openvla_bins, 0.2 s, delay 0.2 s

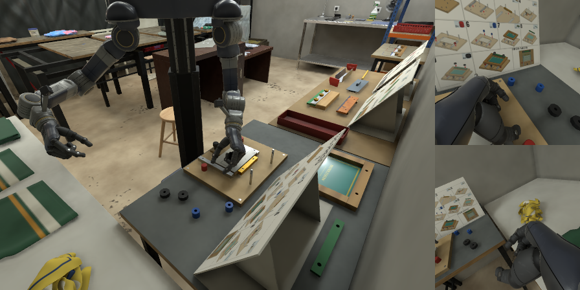R -428 13 722, 82 42 38, 8 57 -82, 25, tips 15 19 124, 15 74 125, 7 44 74, -10 40 66, -22 39 60. L 8 69 765, -57 82 7, -60 -47 65, 32, tips 15 -14 124, 15 -80 126, 7 -44 75, -10 -40 66, -21 -39 59. Base. Camera 561, -1 -82 -58

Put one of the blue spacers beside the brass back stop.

128 128 128 128 128 128 65 128 128 128 128 128 128 128 128 128 128 128 128 128 128 128 112 149 99 127 117 120 85 128 128 128 128 128 128 128 128 128 128 128 128 128 128 128 128 128 128
